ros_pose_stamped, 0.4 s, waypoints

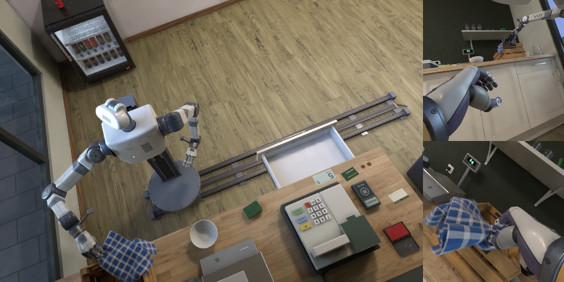R 588 -317 1159, 49 20 -85, 79 31 53, 0, tips 15 34 124, 21 49 125, 5 50 127, -13 47 121, -28 49 110. L 77 169 679, 62 -66 -41, -55 1 -84, 26, tips 15 -26 125, 21 -67 125, 4 -67 125, -13 -68 122, -28 -69 110. Base. Camera 1023 285 2579, -48 6 -87, 35 93 -13
right_pose: {position: {x: 0.5879, y: -0.3174, z: 1.1592}, orientation: {x: 0.540, y: 0.795, z: 0.230, w: 0.154}}
right_gripper: {position: 0.0000}
right_thumb: {thumb_x: 0.0147, thumb_y: 0.0344, thumb_z: 0.1245}
right_index: {index_x: 0.0214, index_y: 0.0488, index_z: 0.1252}
right_middle: {middle_x: 0.0049, middle_y: 0.0500, middle_z: 0.1267}
right_ring: {ring_x: -0.0125, ring_y: 0.0470, ring_z: 0.1213}
right_little: {little_x: -0.0278, little_y: 0.0490, little_z: 0.1095}
left_pose: {position: {x: 0.0770, y: 0.1688, z: 0.6794}, orientation: {x: -0.462, y: 0.703, z: -0.533, w: 0.094}}
left_gripper: {position: 0.0257}
left_thumb: {thumb_x: 0.0148, thumb_y: -0.0263, thumb_z: 0.1247}
left_index: {index_x: 0.0214, index_y: -0.0669, index_z: 0.1251}
left_middle: {middle_x: 0.0039, middle_y: -0.0671, middle_z: 0.1253}
left_ring: {ring_x: -0.0131, ring_y: -0.0681, ring_z: 0.1218}
left_little: {little_x: -0.0279, little_y: -0.0694, little_z: 0.1096}
base: {forward: 0.0000, left: 0.0000, turn_left: 0.000}

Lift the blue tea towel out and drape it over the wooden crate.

right_pose: {position: {x: 0.5892, y: -0.3182, z: 1.1408}, orientation: {x: 0.541, y: 0.795, z: 0.228, w: 0.154}}
right_thumb: {thumb_x: 0.0205, thumb_y: 0.0758, thumb_z: 0.1028}
right_index: {index_x: 0.0179, index_y: 0.0258, index_z: 0.1135}
right_middle: {middle_x: 0.0050, middle_y: 0.0367, middle_z: 0.1188}
right_ring: {ring_x: -0.0125, ring_y: 0.0467, ring_z: 0.1211}
right_little: {little_x: -0.0277, little_y: 0.0493, little_z: 0.1095}
left_pose: {position: {x: 0.0772, y: 0.1688, z: 0.6794}, orientation: {x: -0.462, y: 0.703, z: -0.533, w: 0.093}}
left_gripper: {position: 0.0252}
left_thumb: {thumb_x: 0.0148, thumb_y: -0.0268, thumb_z: 0.1245}
left_index: {index_x: 0.0214, index_y: -0.0663, index_z: 0.1253}
left_middle: {middle_x: 0.0039, middle_y: -0.0678, middle_z: 0.1251}
left_ring: {ring_x: -0.0130, ring_y: -0.0680, ring_z: 0.1219}
left_little: {little_x: -0.0280, little_y: -0.0694, little_z: 0.1095}
